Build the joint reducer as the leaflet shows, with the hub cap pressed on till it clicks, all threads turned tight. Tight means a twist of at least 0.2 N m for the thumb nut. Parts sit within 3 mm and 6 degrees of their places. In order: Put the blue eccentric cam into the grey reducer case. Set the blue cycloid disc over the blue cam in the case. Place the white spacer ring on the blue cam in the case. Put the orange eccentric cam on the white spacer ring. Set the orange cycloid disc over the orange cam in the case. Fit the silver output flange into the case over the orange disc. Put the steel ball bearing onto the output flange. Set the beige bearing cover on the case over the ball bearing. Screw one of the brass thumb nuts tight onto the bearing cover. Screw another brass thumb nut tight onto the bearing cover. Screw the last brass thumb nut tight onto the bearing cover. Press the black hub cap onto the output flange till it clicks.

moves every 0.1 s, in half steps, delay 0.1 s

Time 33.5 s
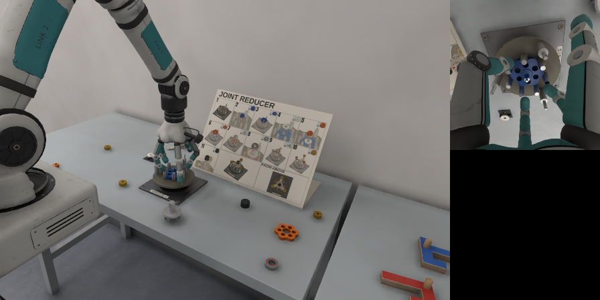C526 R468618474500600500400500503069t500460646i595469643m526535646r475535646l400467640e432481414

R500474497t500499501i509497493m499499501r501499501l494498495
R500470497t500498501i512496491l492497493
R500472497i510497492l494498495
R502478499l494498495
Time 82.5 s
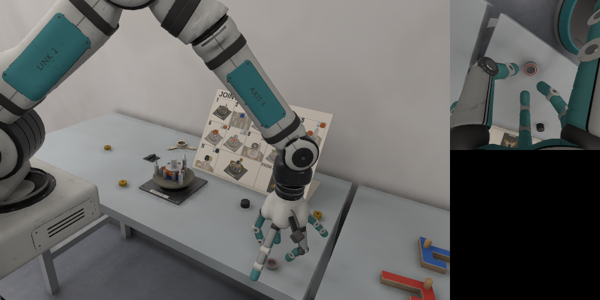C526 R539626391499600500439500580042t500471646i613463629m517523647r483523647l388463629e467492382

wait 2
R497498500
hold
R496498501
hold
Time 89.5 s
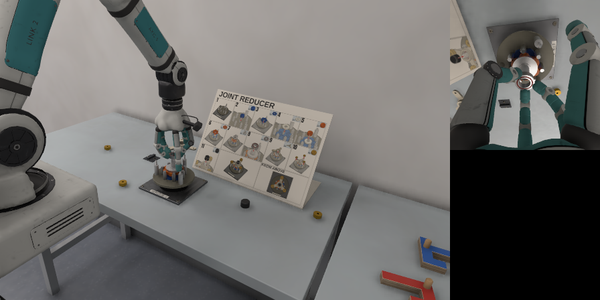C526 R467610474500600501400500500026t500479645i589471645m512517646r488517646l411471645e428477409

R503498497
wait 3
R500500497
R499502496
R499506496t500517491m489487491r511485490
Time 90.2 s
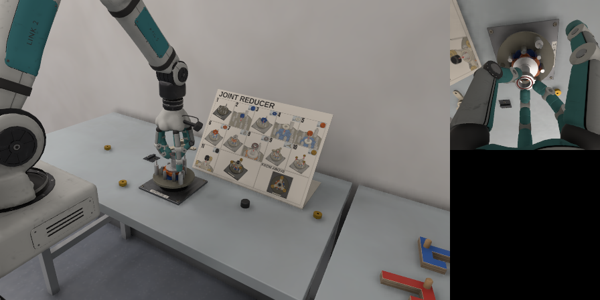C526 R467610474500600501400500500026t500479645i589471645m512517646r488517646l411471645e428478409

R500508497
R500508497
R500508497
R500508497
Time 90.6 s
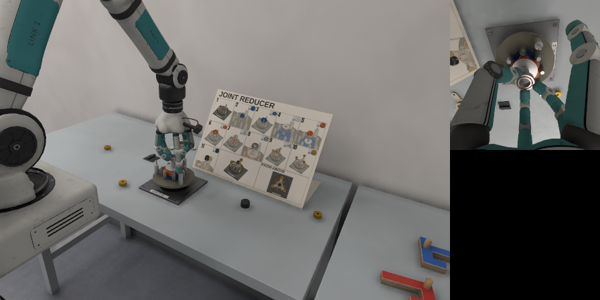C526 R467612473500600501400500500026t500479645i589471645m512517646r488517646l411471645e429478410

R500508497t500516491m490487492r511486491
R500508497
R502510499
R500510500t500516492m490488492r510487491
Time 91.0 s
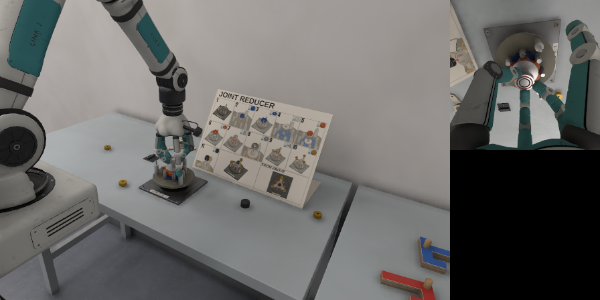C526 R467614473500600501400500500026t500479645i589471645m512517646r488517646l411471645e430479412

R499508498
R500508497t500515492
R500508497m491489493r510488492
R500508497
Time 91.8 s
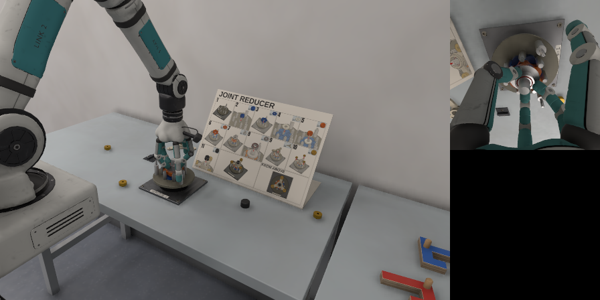C526 R467618473500600501400500500026t500478646i589471645m512517646r488517645l411471645e431480414

Rt500515492r509488492
Rt500516492m490488492r510487492
Rt500508496m495494496r505493496
Rt500499500m500499500r501500500
Rm500501500r500501500
Rm500501500r500501500
Rt500499500m500501500r499501500
Ri502499499m501501500r499501500l498499499
Rt500497500m502502500r498502500
Rm502503500
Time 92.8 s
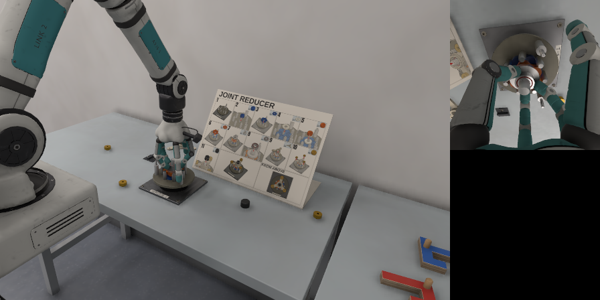C526 R467618473500600501400500500033t500475646i590470644m514519646r486520646l409470644e431481414

Rt500499500m501502500
hold
R502496499
R502490499
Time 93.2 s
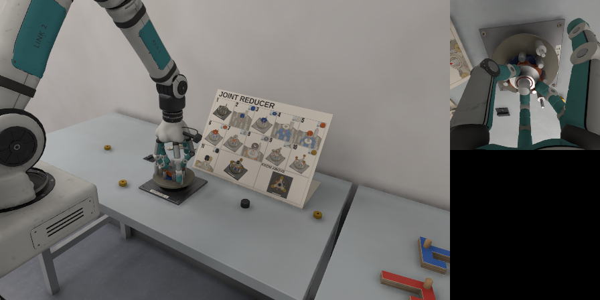C526 R467618473500600501400500500035t500474646i591470644m515520646r485520646l409470644e431481414

R500478497i509497495m501501500l491497495
R500464497t500499500i513496493r499501500l485495491
R496448511505496496500t500496500i513496492m503504500r497504500
R490434537515494490500t500492501i512496492m504506501r495507501l489497492
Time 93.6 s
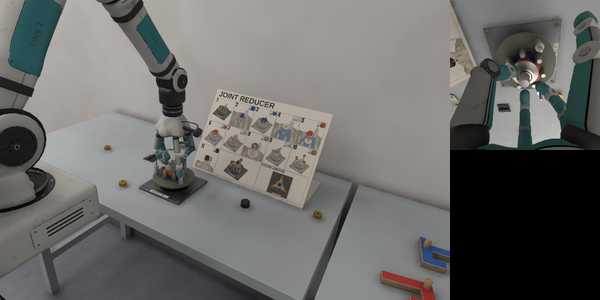C526 R467611475501600503400501499038t500473646i602467638m516522646r484521646l397466637e428478410

R481440558530490483500t500492501i510497492m505507501r495507501l491497493
R473466567542488478500
R466488575544488478500i504499496
R463498586543486482500l499500499
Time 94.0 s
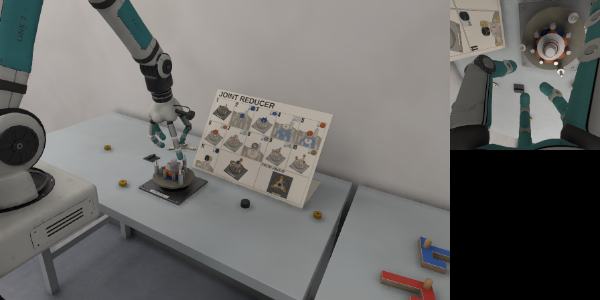C526 R461603490514594530402517494054t500465647i611464631m521528647r479528647l388463630e421474404

R463500602534486487500
R469500615523488494500
R481502623514490498500i501500499l498499498
R498502625512494498500l497499497
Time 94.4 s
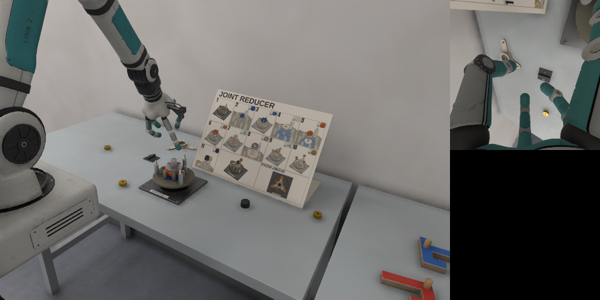C526 R455603515516587547404524489055t500465647i612464629m521529647r479528647l390464631e421479415

R514506616504500502500
R524512600490502506500
R527516585476502509500
R524520566471502512500
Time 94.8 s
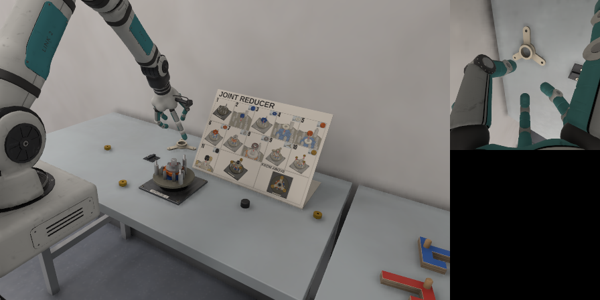C526 R459605538513590541403520487055t500465647i613464629m521529647r479528647l389464631e425491432

R520522549468502511500
R518522540469502510500
R516526531474502509500
R511532522478502508500
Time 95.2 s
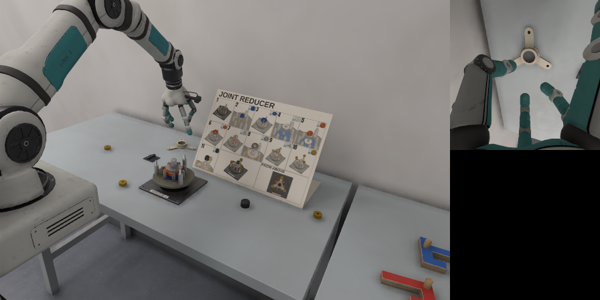C526 R463612548505599516401508486055t500465647i613464629m521529647r479528647l389464631e430509447

R508534519480502507500
R510534521480502507500
R509536516484502506500
R506540508488502505500
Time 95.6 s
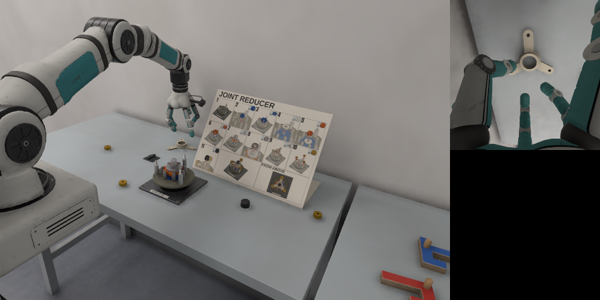C526 R464620552501600503401502486055t500465647i613464629m521529647r479528647l389464631e433530456

R504534502494500502500
R502518499
R500502497
hold
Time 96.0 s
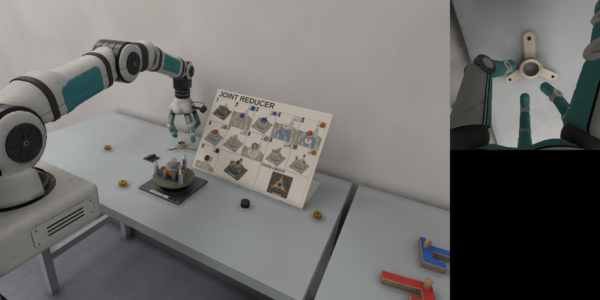C526 R464625552500600500401500486055t500465647i613464629m521529647r479528647l389464631e434538458

hold
R499504496500488500500
R499512493500470500500
R497522487500450500500
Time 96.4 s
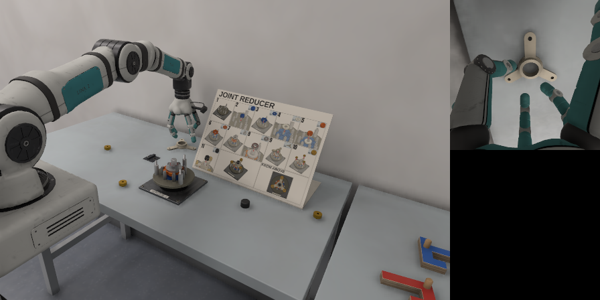C526 R464626552500600500403500476055t500465647i613464629m521529647r479528647l389464631e434538458

R497526484501438502500
R498526486501448502500
R499524490500468500500
R499520493502484499500
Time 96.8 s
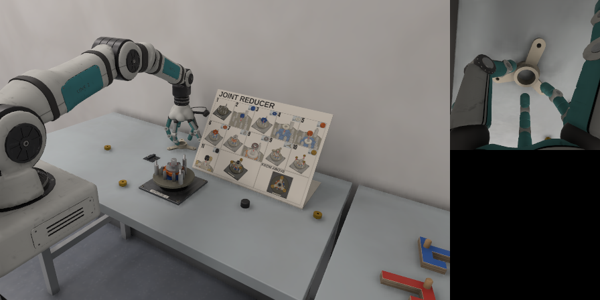C526 R464632550500600500418500442055t500465647i613464629m521529647r479528647l389464631e434537457

R499516496t500503500m498498500r502498500l499499498
R500508497t500506500m496495500r504495500
hold
Rt500506500m497495500r503495500l497499497
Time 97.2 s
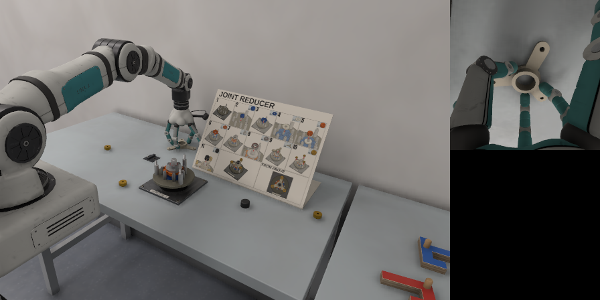C526 R464635550500600500420500440046t500470647i613464629m518525647r482525647l391464633e434538458

Rt500504499i500500501m498497499r502497499
Rt500507497i498500502m497495497r503496497l498500498
Rt500509496i496501503m495493497r505494497l499500500
R500490497i494502505m495493497l501501501
R500480497t500509496i494502505m495493497r505494498l501501501
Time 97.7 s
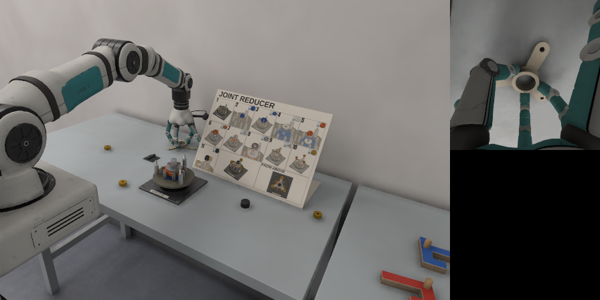C526 R464635550500600500420500440040t500473647i610464631m517523646r484522646l391465633e434537457

R500466497t500510496m494492496r505493497l503501502
R500458497t500511496i495502504m494491496l505501504
R500458497t500511495i494502504m493491496r506492496l506502504
R500468497t500512495i494502504m493490496r507491496l506502505
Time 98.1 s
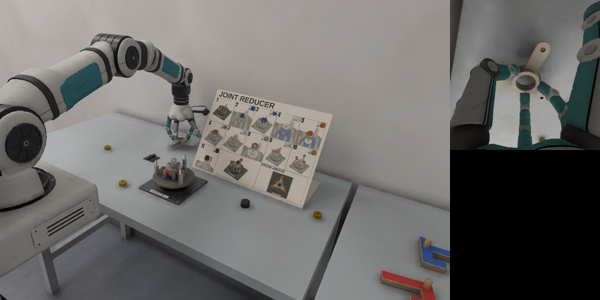C526 R464627550500600501420501440039t500473647i603467637m517523647r484522646l396466637e434533456

R500480497t500513494i494502504m493489495r507491495l506502504
Ri494502504m492488494r508490495l506502504
Ri494502504m492489494r507491495l503501502
Rt500512495i493502504m493490495l503501502
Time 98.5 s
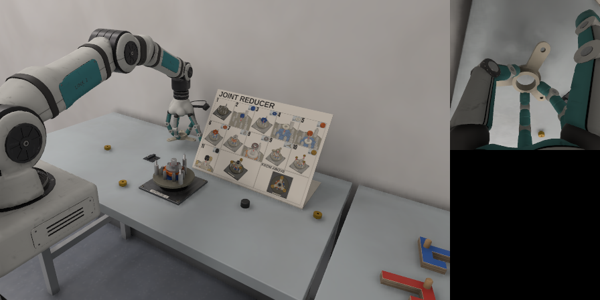C526 R464625550500600500420500440039t500474646i597469641m517523647r484522647l402468641e433532456

R500494497t500511495i493502504r506492496l503501502
R499478496503502500500m494491496r506493496l502501501
R496458493507504499500t500510496
R493448488516504494500l501500500
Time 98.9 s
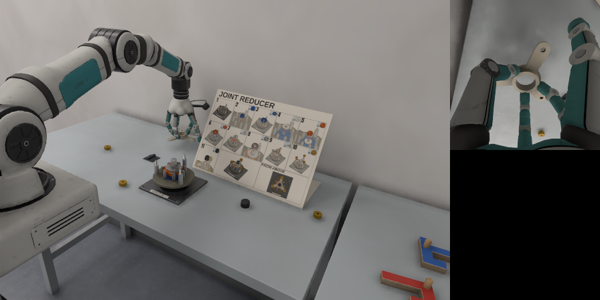C526 R463622549500600502419501441039t500474646i590471645m517523647r484522647l405469643e433527455

R486450483525504492500l502501501
R480452480528504492500l503501501
R479454475529504494500t500509496m494492496r506494497l503501502
R476460468533504493500l503501501
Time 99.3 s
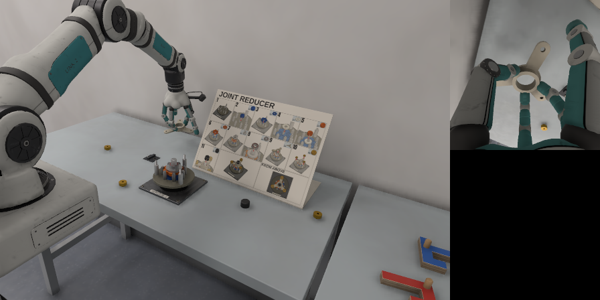C526 R460612547506598520418516445039t500473647i590471645m517523647r484522647l407470644e428505444

R472464461538506492500l503501501
R478466443536510493500
R492470418533514496500
R509476399527520501500
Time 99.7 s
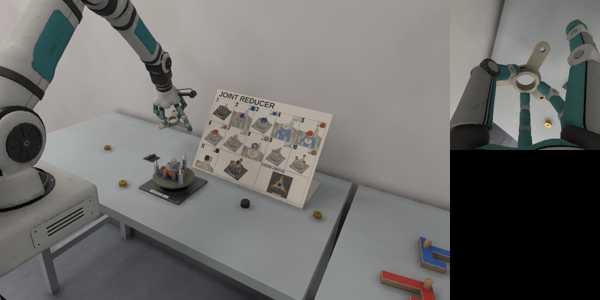C526 R455603535514587547415535460039t500473647i590471645m517523647r484522647l411471645e423487427

R530484386512528508500
R544490382497532513500
R546496381492530512500
R539498381486528514500
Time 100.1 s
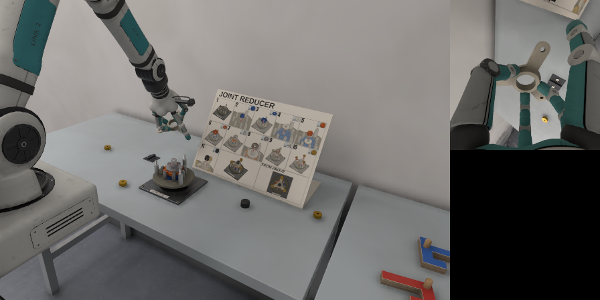C526 R463601510518586547407530481039t500473647i590471645m517523647r484522647l411471645e423477411

R527498389474526519500
R519498401460522523500
R512500412452516527500
R506504420452514527500
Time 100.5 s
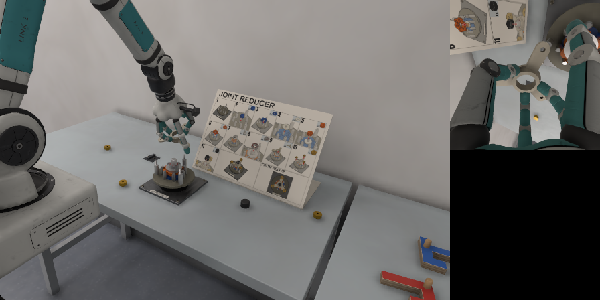C526 R467601487509597521401511492039t500473647i590471645m517523647r484522647l411471645e424475405

R501512423460514523500
R500522435472512516500
R500528463485506507500
R501528489
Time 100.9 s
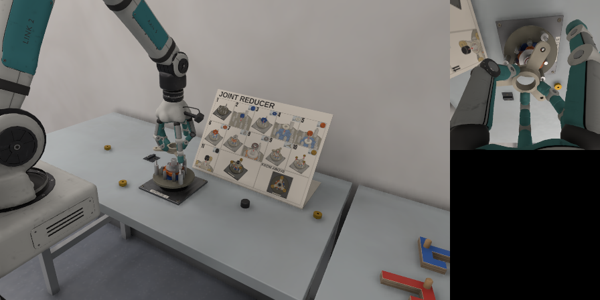C526 R467605474498600501400498499039t500473647i590471645m517523647r484522647l411471645e428477408

hold
hold
hold
R500498497
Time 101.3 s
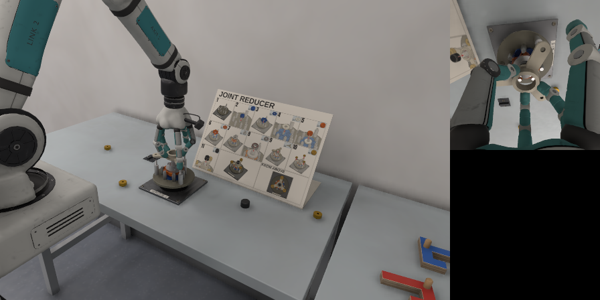C526 R467608474498600500400498499039t500473647i590471645m517523647r484522647l411471645e428478409

R500500497
R499502498
R499504498
R500506497
R500508497
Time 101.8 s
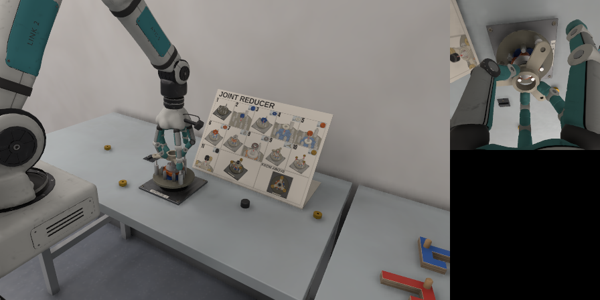C526 R467609474498600500400498499039t500473647i590471645m517523647r484522647l411471645e429478410

R500508497
R500508497
R500508497
R500508497
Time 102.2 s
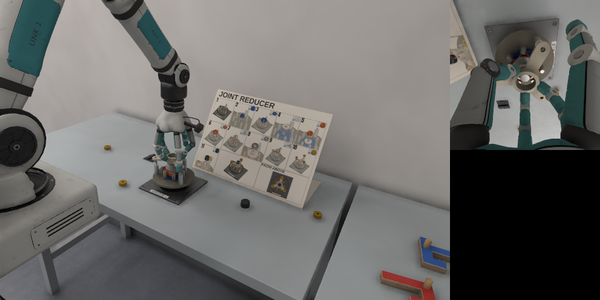C526 R467612474498600500400498499039t500473647i590471645m517523647r484522647l411471645e429479411

R500508497
R500508497
R500508497
R500508497
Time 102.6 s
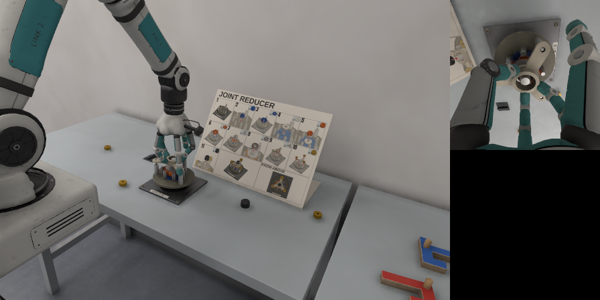C526 R467614474498600500400498499039t500473647i590471645m517523647r484522647l411471645e430479412

R500508497
R500508497
R499512498
R499512498t500510496m494491495r507493496
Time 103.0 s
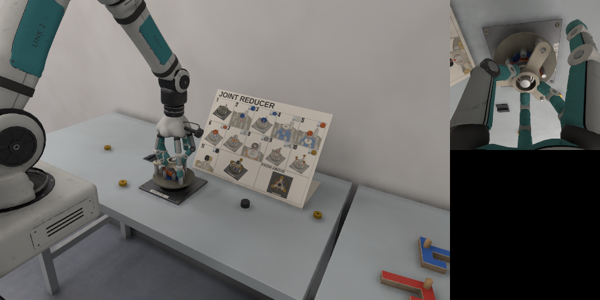C526 R467616474498600500400498499039t500473646i590471645m517523647r484522647l411471645e431480414

hold
R500498497m493490495r507492496
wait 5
Rt500506497m496494497r504495497
Rt500501500m499499500r501499500
Rt500499500m500501500r500501500
Rm500501500r499501500
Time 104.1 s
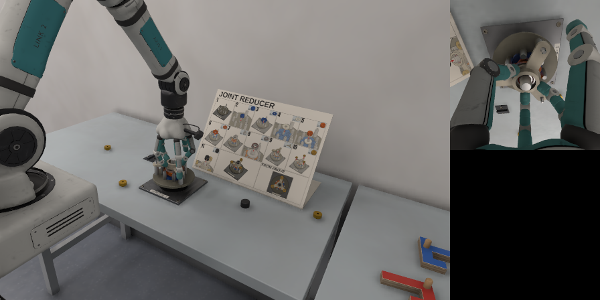C526 R467616474498600500400498499042t500472647i590471645m517524647r484523647l411471645e431480414

Rt500499500m501501500
Rr499501500
Rt500496500m503503500r498503500
Rt500494500i510497494r497504500l490497494
Ri513496492m501502500r498503500l484495491
Rt500498500i513496492
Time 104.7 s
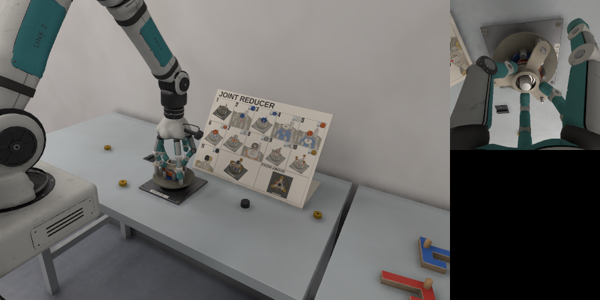C526 R467616474498600500400498499052t500466647i599468640m520527647r481527647l400468639e431480414

R500496497i513496491l489496492
R500492497i510497492l491497492
R500484497i509497493
R500476497l494498495
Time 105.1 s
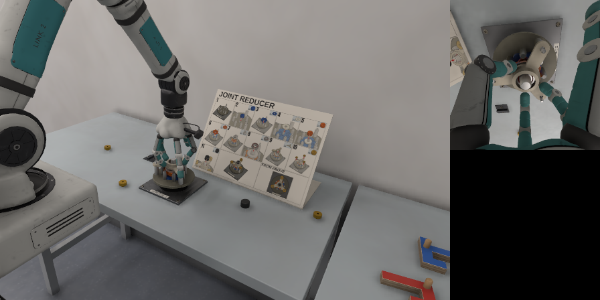C526 R467614474498600500400498499052t500466647i611464631m520527647r480527647l389464631e430480413

R502472499
R502472499
R500476497
hold
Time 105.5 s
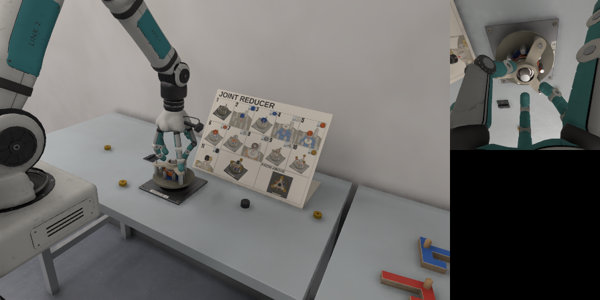C526 R467609474498600500400498499052t500466647i613464629m520527647r480527647l387463629e429478410

hold
hold
hold
Rt500499500m501501500r499502500l501500501
Rt500488503i494502504m507510503r492511503l506502505
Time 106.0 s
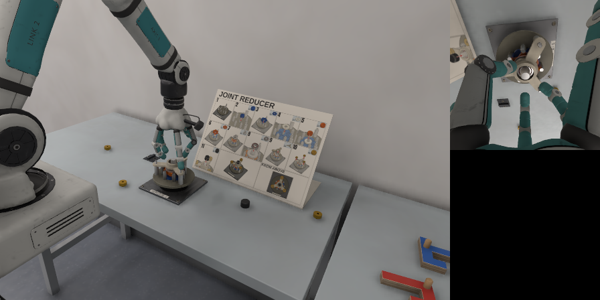C526 R467609474498600500400498499053t500465647i612464630m520528647r480528647l387463629e429478410

Rt500469505i485505511m519526504r481526505l515505512
Rt500452501i478507515m528538501r475535502l523507515
Rt500457497i482506510m526536497r474536497l522507513
Rt500475496
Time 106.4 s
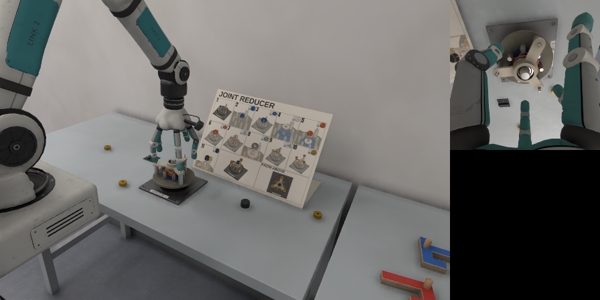C526 R467609474498600500400498499149t500416649i588471647m548566649r453565650l410471645e429478410

Rt500488496i495501501m508511496
Rt500495498r497504498
Ri499500500
R496492501502500499500t500508500i497501500m499498500r501498499l503501500
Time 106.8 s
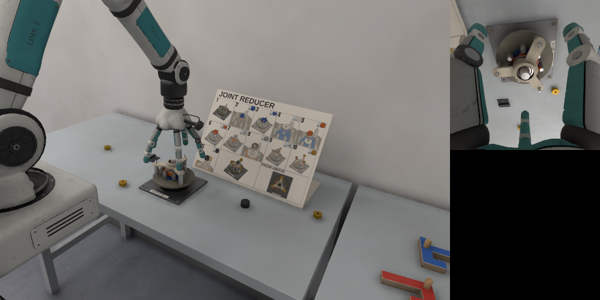C526 R467609474498600500400498499158t500409646i586472647m553573647r448572647l414472647e429478410

R487480506503496497500t500513500i494502500m497495500r503495499l506502500
R466472513510488494500t500512500i492503500m495493500r505493500l509503500
R438476526527478485500t500509500i490503500m494492500r506492500l510503500
R417484535540472479500t500506500i490503500m494492500r506492500l510503500
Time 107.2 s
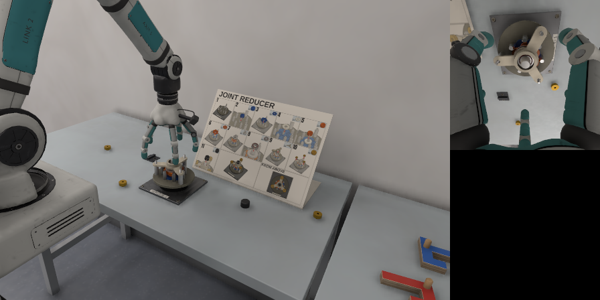C526 R459605478504599510401505490143t500423647i577475647m548565647r453565647l424475647e422474404

R413494539547470479500t500505500i490503500m494492500r506491500l510503500
R412498548544470481500t500504500i490503500m494492500r506491500l510504500
R408500562528466487500t500504500i490504500m494492500r507491500l511504500
R403500574515462493500t500506500i490504500m494492500r507491500l511504500
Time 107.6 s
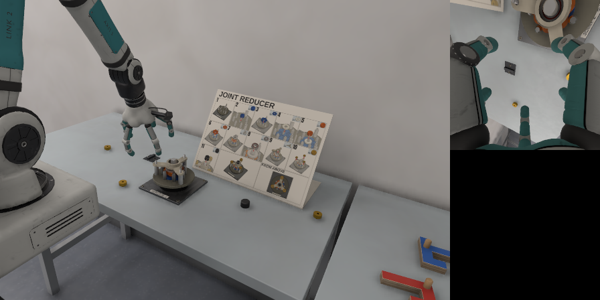C526 R440604490511591539407524471122t500429647i565479647m540555647r460554647l436479647e414472399

R402500585508462494500t500507500i490504500m494492500r507491500l511503500
R404498588506466495500t500508500i490503500m494491500r507491500l511503500
R406498590507468496500t500508500i489503500m493491500r507491500l511503500
R407500588505468496500t500508500i489503500m493491500r507491500l511504500
